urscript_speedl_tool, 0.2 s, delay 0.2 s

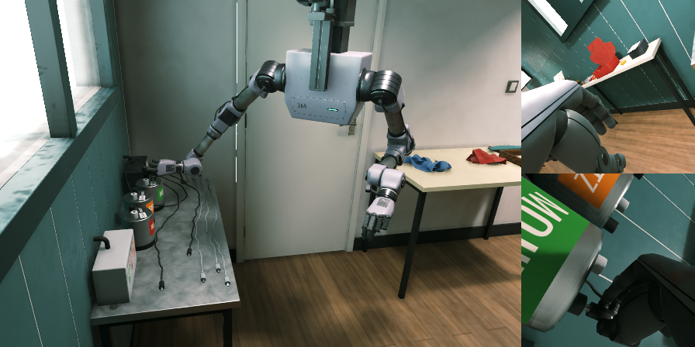R -523 687 1682, -95 0 31, -31 -16 -94, 11, tips 12 34 124, 22 60 126, 5 59 126, -12 43 55, -28 40 50. L 385 677 1108, -15 95 -28, 55 32 77, 34, tips 15 -23 124, 23 -72 125, 5 -72 125, -11 -40 66, -27 -38 60. Base. Camera 878, 1 38 92, 100 -3 0

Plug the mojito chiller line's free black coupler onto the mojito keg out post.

speedl(in_tool([0.029, -0.013, -0.007, 0.03, 0.03, 0.00]), a=5) # right
rq_move(255) # right
set_thumb([0.004, 0.024, -0.023]) # right
set_index([0.000, -0.010, -0.008]) # right
set_middle([0.000, -0.010, -0.008]) # right
set_ring([0.000, 0.000, 0.000]) # right
set_little([0.000, 0.000, 0.000]) # right
speedl(in_tool([0.000, 0.000, 0.000, 0.00, 0.00, 0.00]), a=5) # left
rq_move(164) # left
set_thumb([0.000, 0.000, 0.000]) # left
set_index([0.000, 0.000, 0.000]) # left
set_middle([0.000, 0.000, 0.000]) # left
set_ring([0.000, 0.000, 0.000]) # left
set_little([0.000, 0.000, 0.000]) # left
set_base([0.000, 0.000, 0.00])
